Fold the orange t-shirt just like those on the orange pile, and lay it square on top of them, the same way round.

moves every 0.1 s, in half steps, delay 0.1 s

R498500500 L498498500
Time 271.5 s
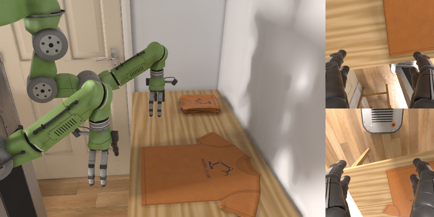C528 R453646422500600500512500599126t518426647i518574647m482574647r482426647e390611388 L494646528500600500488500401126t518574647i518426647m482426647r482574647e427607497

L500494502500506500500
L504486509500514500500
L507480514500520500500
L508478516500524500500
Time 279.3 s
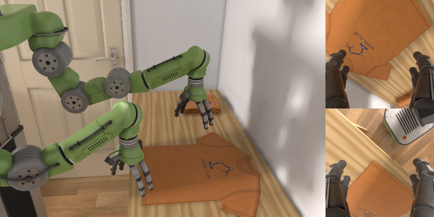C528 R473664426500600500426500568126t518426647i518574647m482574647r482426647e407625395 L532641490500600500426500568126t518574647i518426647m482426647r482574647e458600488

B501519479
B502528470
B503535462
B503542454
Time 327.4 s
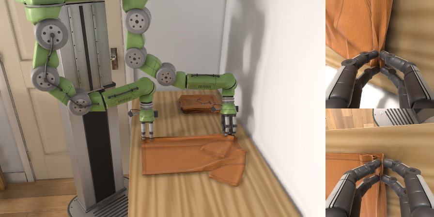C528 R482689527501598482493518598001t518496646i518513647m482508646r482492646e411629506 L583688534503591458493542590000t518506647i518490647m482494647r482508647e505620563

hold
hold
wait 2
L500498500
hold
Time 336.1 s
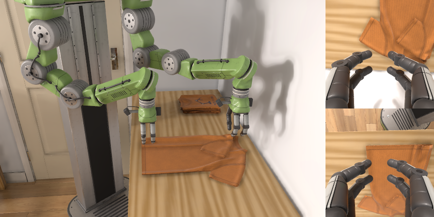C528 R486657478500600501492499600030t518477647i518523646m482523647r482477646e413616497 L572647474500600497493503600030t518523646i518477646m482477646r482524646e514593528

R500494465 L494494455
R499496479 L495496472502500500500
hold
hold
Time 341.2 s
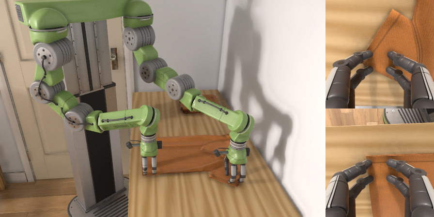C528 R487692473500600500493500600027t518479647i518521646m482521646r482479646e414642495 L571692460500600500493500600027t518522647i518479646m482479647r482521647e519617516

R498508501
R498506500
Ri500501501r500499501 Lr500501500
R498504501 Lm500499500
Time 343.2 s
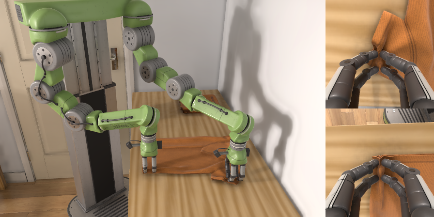C528 R487692473500600500493500600003t518493647i518511647m482510647r482491647e414642495 L572692460501600500493500600000t518506647i518489647m482492647r482509647e519616515

R496506501t500504499i500494499m500494499r500506499 Lt500499499i500505500m500506499r500494500
Rt500501499i500498499m500498499r500507499 Li500506500m500507499
R498506501t500509496i500489495m500489495r500511495 L497506503i500502499m500504498
Rt500520489i500474486m500474485r500526485 Lt500485494i500516492m500519491r500482491
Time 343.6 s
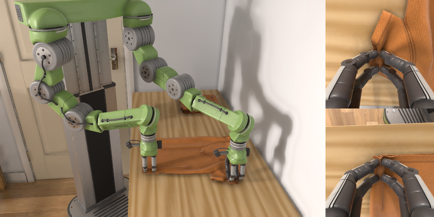C528 R487691473501600500493500600002t518493648i518511648m482509648r482492648e414642495 L572692460501600500493500600000t518507648i518490648m482493648r482509648e519616515

Rt500529482i500462475m500461474r500538473 L497508503t500474486i500530481m500533478r500468479
Rt500531480i500458471m500458470r500541470 Lt500468479i500540471m500543467r500459468
Lm500542468r500459469
Lr500460470
Lt500469480i500540472
hold
R498506501
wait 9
R497500503496500501500 L496494507498498501500
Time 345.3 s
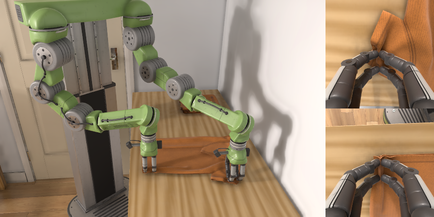C528 R487692473500600500493500600000t518494647i518510647m482509647r482494647e414642495 L572692460501600500493500600000t518505647i518490647m482494648r482507647e519617515

R497494505492500500500 L495480513493498502500
R497490505492500500500 L496470517491498502500
R496486507492500500500 L497466520492500500500
R498486510492500500500 L497468520492500500500
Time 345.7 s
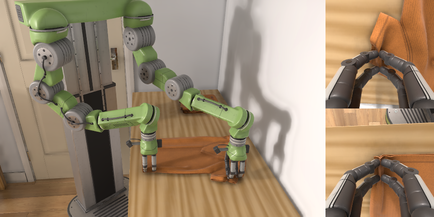C528 R486691473500600496493504600000t518494647i518510647m482509647r482494647e413642496 L571689462500600496492504600000t519504647i518490647m482494648r482507647e517618519

R498486508492500498500 L495470519492500500500m500537471r500463473
R498488508494500499500 L496472524492500500500
R498488510494500501500 L496472526492500500500
R498488510492500500500 L496474526492500500500
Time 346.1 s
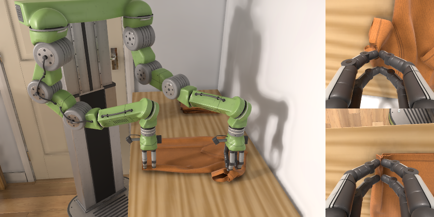C528 R486688475501600490493510599000t518494647i518510647m482509647r482494647e412641497 L571682467500599488492512599000t519504647i518490647m482496646r482505646e513621527

R497488512492500500500 L497476528492500500500
R498490510492500500500 L497478530492500500500
R497490512494500499500i500459472 L496478532492500500500
R497492512494500499500 L496480532492500500500
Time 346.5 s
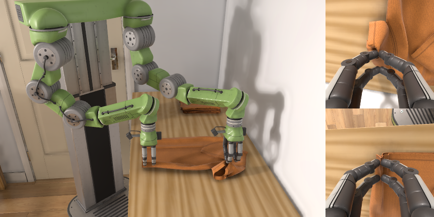C528 R486685477501599485493515599000t518494647i518510647m482509647r482493647e411640498 L571677471501599483492517598000t519504647i518490647m482496646r482505646e511622532

R497492512492500500500 L496482534492500500500
R497492512492500500500 L495484536492500500500
R497494514492500498500 L495486536492500498500
R497494514492500498500 L495488536492500498500
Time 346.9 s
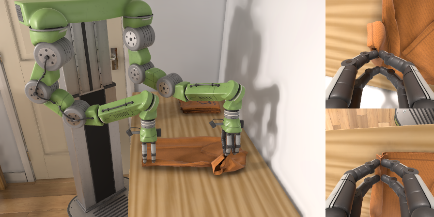C528 R486684479501598480493520598000t518494647i518510647m482509647r482493647e410640499 L570673478501597476492524597000t519504647i518490647m482496646r482505646e508624539

R497496514492500500500 L495490536492500500500
R497496514494500501500 L495492538492500500500
R497496512494500501500 L495496536492500500500
R498498508496500499500 L497498522
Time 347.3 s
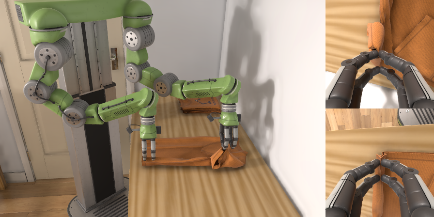C528 R486683482501597475493525596000t518494647i518510647m482509647r482493647e410640500 L570671486502595470492530595000t519504647i518490647m482496646r482505646e504626545

hold
L498498500
hold
hold
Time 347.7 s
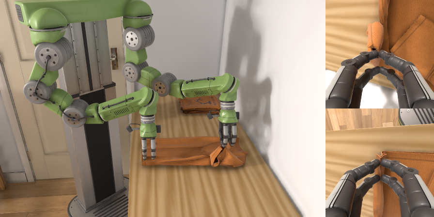C528 R486683483502596473493527596000t518494647i518510647m482509647r482493647e409640500 L569671489502595468492532595000t519504647i518490647m482496646r482505646e503627547

hold
hold
L498496501
hold
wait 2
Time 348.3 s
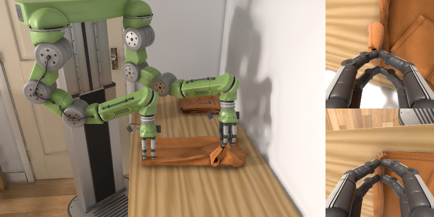C528 R486683483502596473493527596000t518494647i518510647m482509647r482493647e409640500 L569671489502595468492532595000t519504647i518490647m482496646r482505646e503627547

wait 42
R497498503498500500500 L497498514496500499500
R496496507494500499500 L496496526490500500500
R498496510494500499500 L496494534488500499500
R498498510494500501500 L495494536488502497500
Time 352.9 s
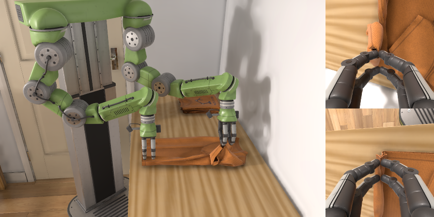C528 R486682483502596471493529595000t518494647i518510647m482509647r482493647e409640500 L569671492502593464492536593000t519504647i518491647m482496646r482505646e500628550

R496498509492500500500 L497498536488502497500
R498498510492500498500 L499502539486500499500
R497500512492500498500 L498506541488500499500
R497500512492500498500 L496510542490500500500e483518520
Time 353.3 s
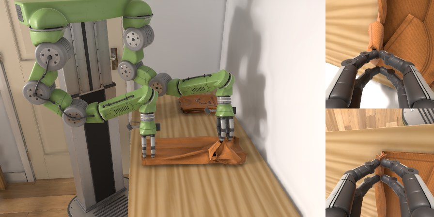C528 R486682485503594466493534594000t518494647i518510647m482509647r482493647e409640501 L569671500503590456494545589000t519504647i518491647m482496646r482505646e496631556

R495502513492500500500 L496518540490500500500e483520519
R495504513492500500500 L495524538490500500500e484518517
R495506513492500500500 L495526536492500500500e484516515
R495508511492500500500 L496528534492500500500
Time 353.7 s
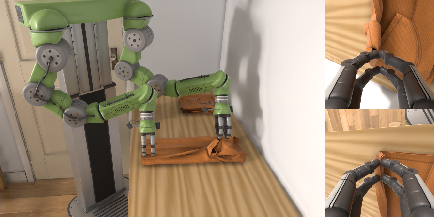C528 R485683488503592460493540591000t518494647i518510647m482509647r482493647e409641502 L569675508504586449494551586000t519504647i518491647m482496646r482505646e492635560

R497510512494500499500 L497530530
R497510514494500499500 L495530528496500499500
R497512514494500499500 L496530526496500499500
R497514512494500499500 L497528522
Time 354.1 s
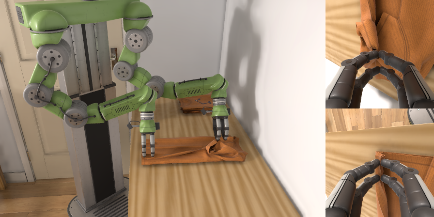C528 R485685490503590456493544590000t518494648i518510646m482509647r482493647e408642502 L568681513504584446494554584000t519504647i518491647m482496646r482505646e491637561

R498514510 L496526517498500500500
R496512507498500500500 L497522514
R497508503498500500500 L496514507498500500500
R498502501 L497504503
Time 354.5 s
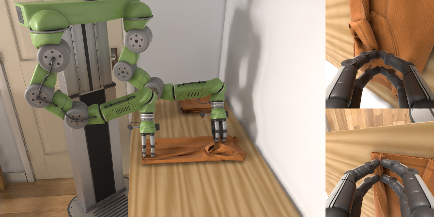C528 R485688492503589454494547588000t518494648i518510646m482509647r482493647e408643503 L568686517504583444494556583000t519504647i518491647m482496646r482505646e489639562

hold
hold
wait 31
Ri500460473r500540470 L498496500t499470480
Rt500521486i500470481m500469480r500530479 L498496500502500499500t499480487i500530482m500528481r500473482
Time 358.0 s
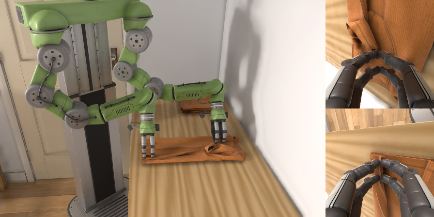C528 R485688492503588453494547588000t518494648i518509646m482509647r482493647e408644503 L568687518504583444494556582000t519504647i518491647m482496646r482505646e489639562

R496498501t500499496i500494495m500494494r500504494 L498496501t499503496i500505495m500502495r500498495
R496496501t500481499i500515500m500516499r500482499 L498494501t499521499i500485500m500480500r500519500
R497494503t500478500i500521501m500521500r500478500 L497492503t499523500i500480500m500477500r500522501
R497492505t500479500i500523502m500524501r500476501 L497490505t500522501i500478502m500479502
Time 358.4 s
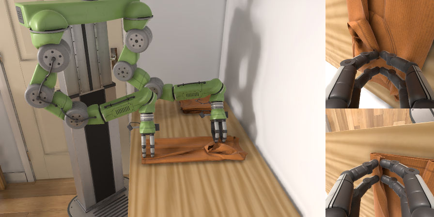C528 R485688492504588453494547588013t518484646i518513645m482513645r482487645e408643503 L568686518504583445494555583012t518515645i518487645m482489645r482512645e489639562

R497490505502500500500t500492500i500511501m500511501r500489501 L499490506502500500500t500509500i500489501r500511501
R497488505504500501500t500499500r500497500 L499486506t500501500i500497500
R498484508506500501500i500499500m500498500 L496484507504500499500
R498480508508500500500m500498500r500502500 L496480509506500499500
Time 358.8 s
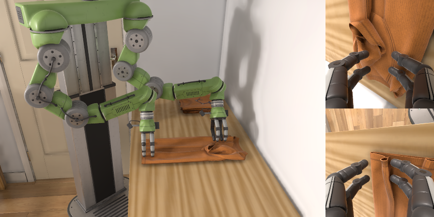C528 R484686493503589455494545589042t518471646i518529646m482530646r482471647e409642503 L568684519504584446494555584042t518529646i518471646m482473647r482527646e489638562

R497478503512500501500 L498470508510500500500
R498476500514500501500r500501500 L498464508514500501500
R499474498514500501500 L497458505518500500500
R497472495516500502500 L497454503520500501500
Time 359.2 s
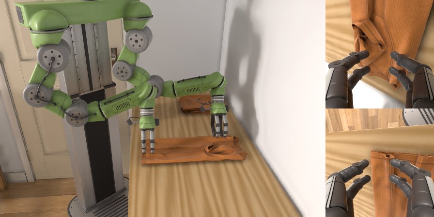C528 R484682494503592462493538592041t518472647i518528646m482528646r482472646e409640503 L568679521504587451494549587041t518528646i518472646m482472647r482528646e490636562

R498468491518500500500 L498452500522500501500
R499466489520500501500 L499452498524500502500
R499466485520500501500 L498454491526500502500
R501466478520500501500e508468492 L499454487526500502500e515480487
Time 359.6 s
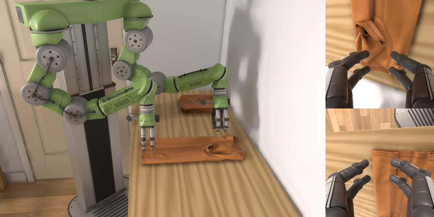C528 R484675493502597476493524597041t518472647i518528646m482528646r482472646e410636501 L568669521503595468493532595040t518528646i518472646m482472647r482528646e494628559

R504466468520500503500e503478495 L498458485526500502500e529470474
R506468460520500503500e510492494 L500460482524500504500e529468472
R507470456518500502500 L501466478524500504500
R507472456516500502500 L502468476522500501500
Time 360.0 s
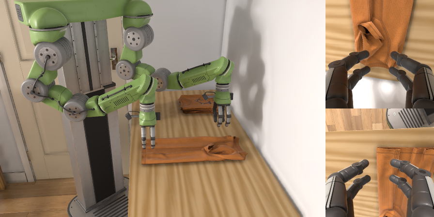C528 R486668486501600491492509599041t518472647i518528646m482528646r482472646e414632498 L568661518501599486493514599040t518528646i518472646m482472647r482528646e500622553

R506476460512500501500 L499474477520500501500
R504482466510500500500 L498480481516500502500
R501488480 L499486489
L497492495502500499500
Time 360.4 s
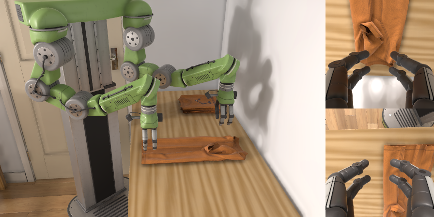C528 R487663478500600500492500600041t518472647i518528646m482528646r482472646e417627495 L569656514500600500493500600040t518528646i518472646m482472647r482528646e504616548

hold
L498498501
Lt500499500i500502500m500501500r500499500
L496500499500494500500t500497499i500505499m500506499r500495499
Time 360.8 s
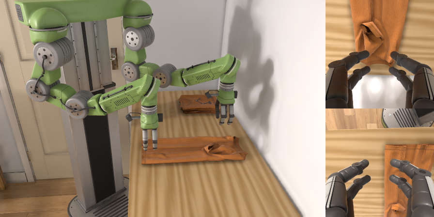C528 R487663478500600500492500600041t518472647i518528646m482528646r482472646e417627496 L569656514501600500493500600040t518528646i518472646m482472647r482528646e503616548

L491500496500488500500t500499500i500502500m500501500r500499500
L489500495500484500500t500497499i500505499m500505499r500495499
L489502495500482500500t500500501i500499501m500498501r500501501e496506499
L489504495500482500500e498512500
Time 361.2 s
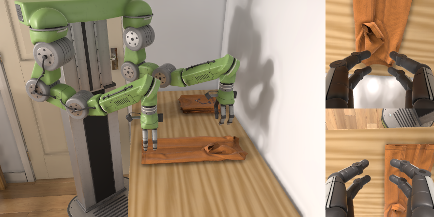C528 R487663478500600500492500600041t518472647i518528646m482528646r482472646e417627496 L568656513500600501485500599035t518526646i518475646m482475646r482525646e503616548

L489506495500482500500
L489508495500480500500m500499500r500501500
L487510495498478500500
Re496488501 L486512497498478500500e494514501
